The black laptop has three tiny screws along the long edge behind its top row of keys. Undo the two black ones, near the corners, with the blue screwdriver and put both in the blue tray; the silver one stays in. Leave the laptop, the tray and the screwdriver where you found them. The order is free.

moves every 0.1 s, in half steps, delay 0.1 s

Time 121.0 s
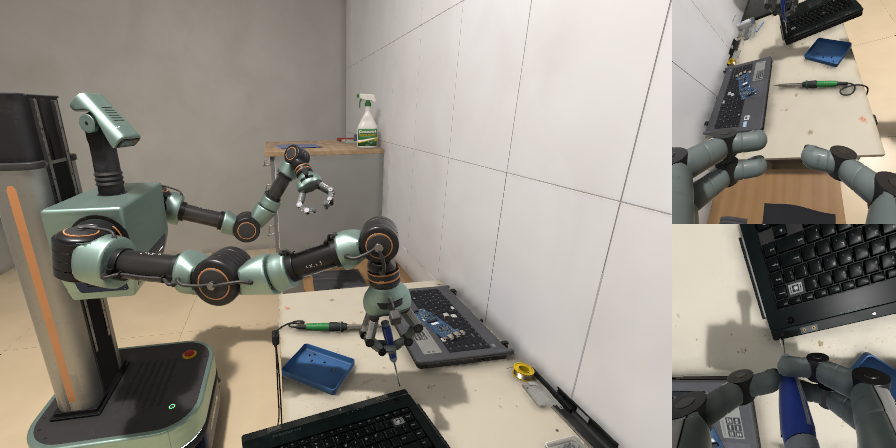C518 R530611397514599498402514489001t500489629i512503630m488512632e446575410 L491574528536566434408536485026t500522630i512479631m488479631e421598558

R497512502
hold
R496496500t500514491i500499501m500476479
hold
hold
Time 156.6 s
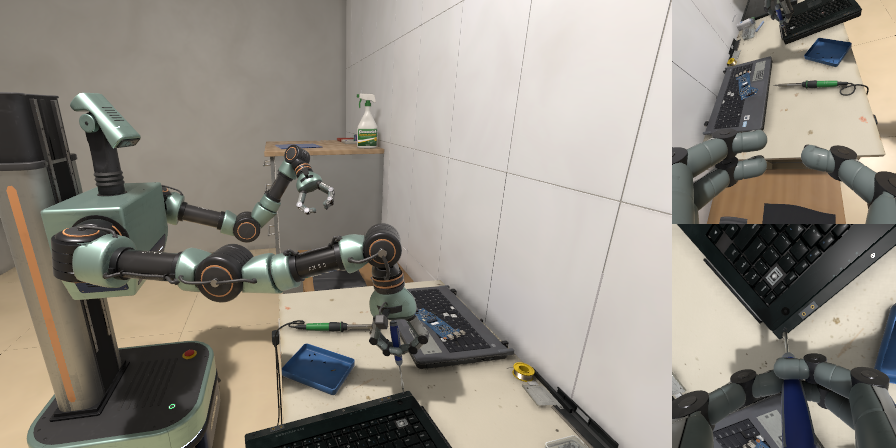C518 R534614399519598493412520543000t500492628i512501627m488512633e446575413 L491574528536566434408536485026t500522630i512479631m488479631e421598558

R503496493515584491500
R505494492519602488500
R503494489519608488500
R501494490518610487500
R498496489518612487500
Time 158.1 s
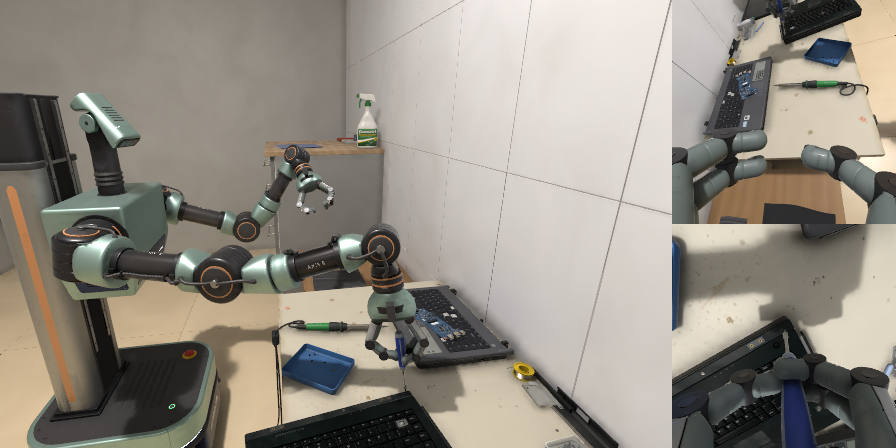C518 R532613393515597483595481477000t500492628i512501627m488512633e446575413 L491574528536566434408536485026t500522630i512479631m488479631e421598558

R485500507520610487500
R489500509519612488500
R491500512519612488500
R492498514518610487500
R494500513518610487500
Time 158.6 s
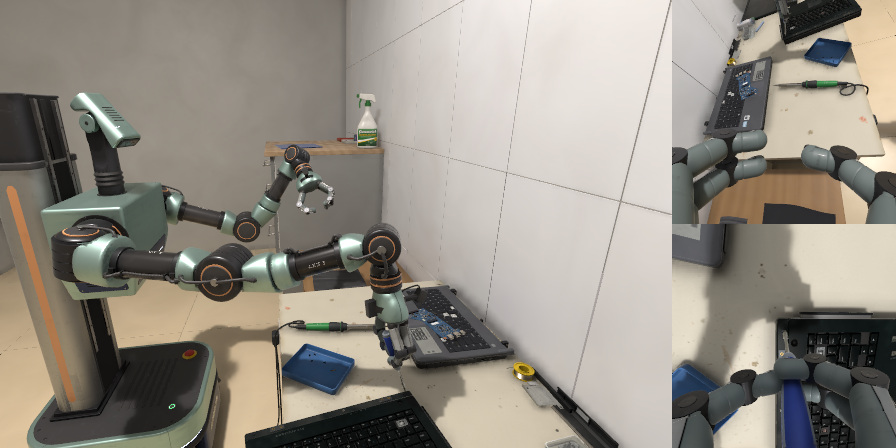C518 R530614395511599487526485405000t500492628i512501627m488512633e446574413 L491574528536566434408536485026t500522630i512479631m488479631e421598558

R496500512519610486500
R500498512520612487500
R502498511519610488500
R505494511519610488500
R506496510518610487500
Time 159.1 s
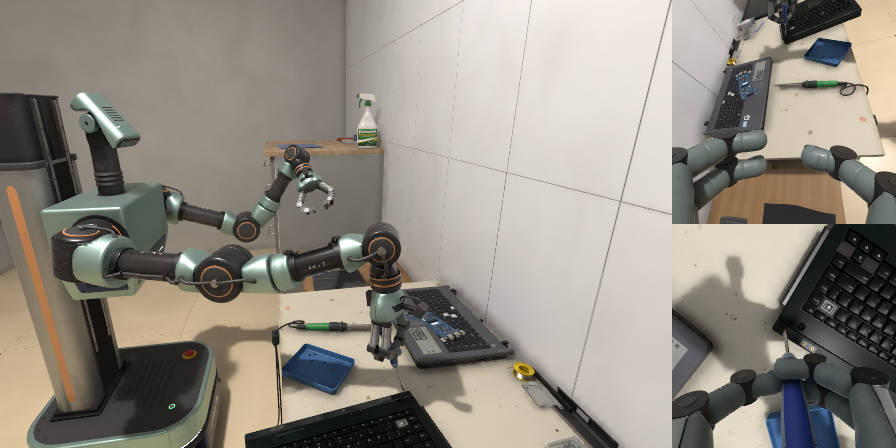C518 R531614399513599493423505437000t500492628i512501627m488512633e446574413 L491574528536566434408536485026t500522630i512479631m488479631e421598558

R506496506516596488500
R505498504514578492500
R503496501509548495500
hold
R496498500
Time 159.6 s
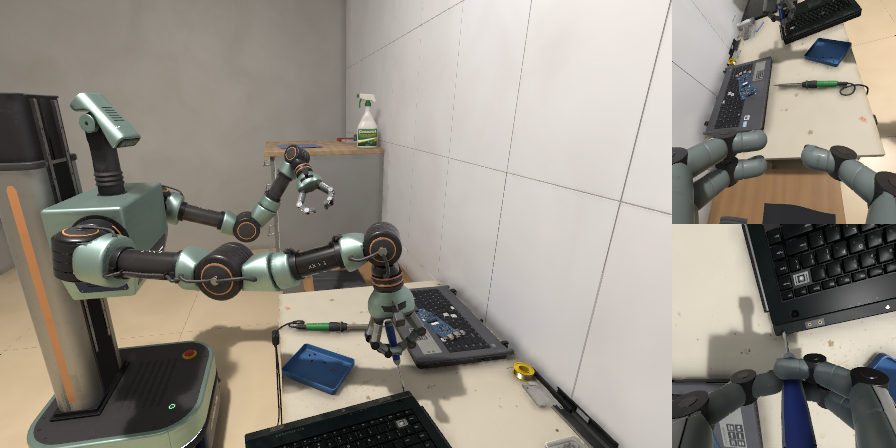C518 R533614399516599494402515490000t500492628i512501627m488512633e446573413 L491574528536566434408536485026t500522630i512479631m488479631e421598558

hold
hold
hold
R496498500
R496500500
R496502500
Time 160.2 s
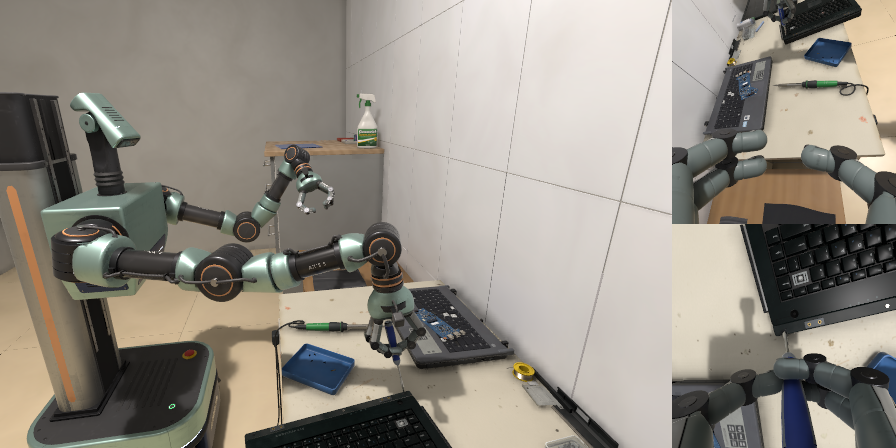C518 R532614399516599494402515490000t500492628i512501627m488512633e446574413 L491574528536566434408536485026t500522630i512479631m488479631e421598558

R497504502
R497504502
R497504502
hold
R497502499
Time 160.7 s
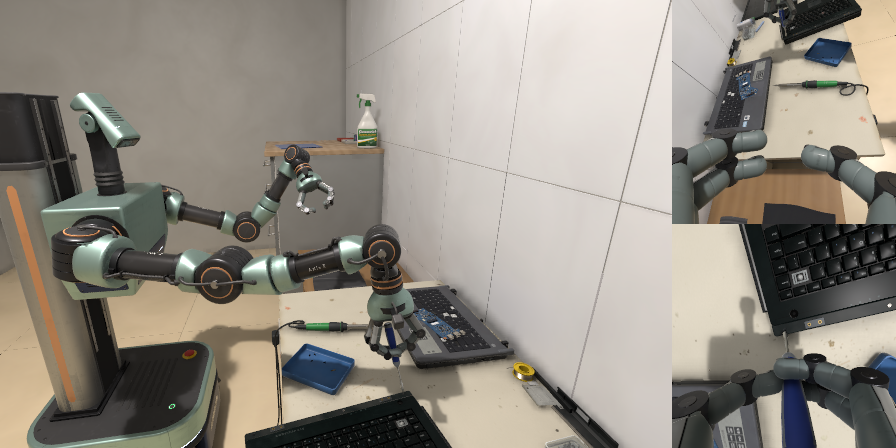C518 R532615400516599494402515490000t500492628i512501627m488512633e446575413 L491574528536566434408536485026t500522630i512479631m488479631e421598558

R497498499
hold
hold
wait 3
R496502500
R494504499500496500500
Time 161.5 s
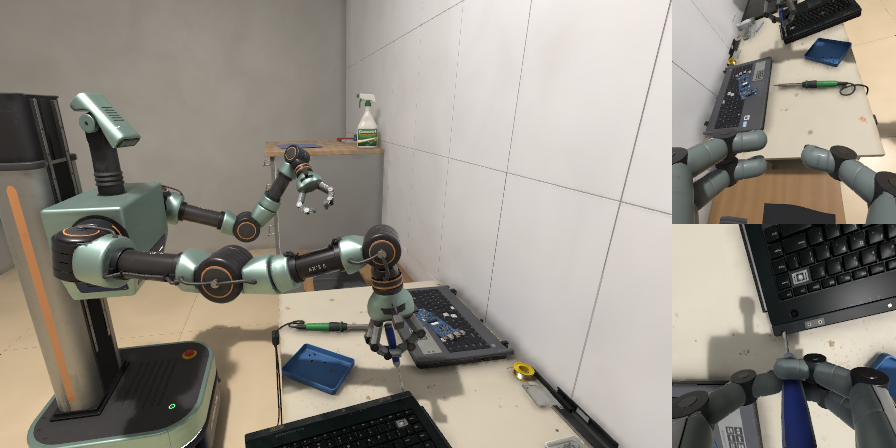C518 R532615400516599494402515490000t500492628i512501627m488512633e446575413 L491574528536566434408536485026t500522630i512479631m488479631e421598558

R492506495497476502500
R491506494491450505500
R489506493486424508500
R488506491485408509500
R491506489484400512500
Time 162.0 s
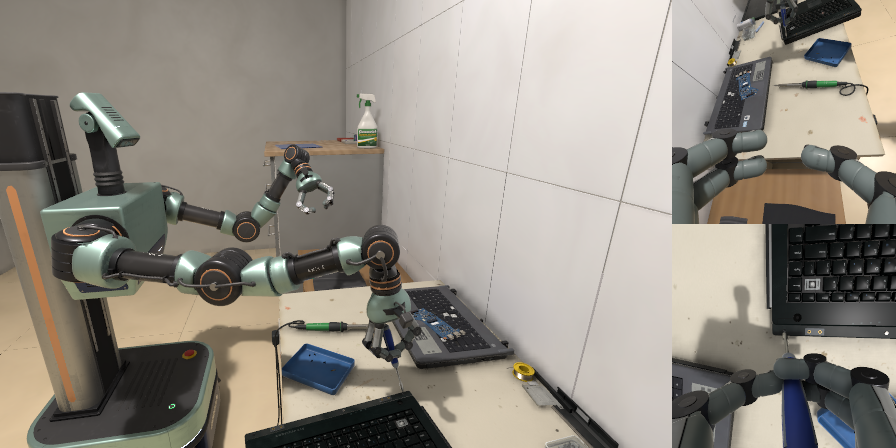C518 R531615399515599494410511457000t500492627i512501627m488512633e446577413 L491574529536566434408536485026t500522630i512479631m488479631e421598558

R494506490482400513500
R492506491481398512500
R494506490483396510500
R497504488483396510500
R500504488481398512500
